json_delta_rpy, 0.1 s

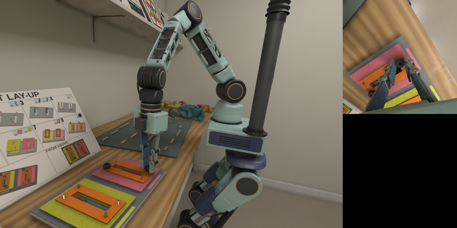R 257 378 56, 0 1 -100, -93 38 1, 23. Base. Camera 47 845 359, 29 -93 -24, -95 -31 6

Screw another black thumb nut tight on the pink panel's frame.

{"arm": {"rotation": {"roll": -0.1, "pitch": 0.1, "yaw": -11.5}, "grip": 0.12}}
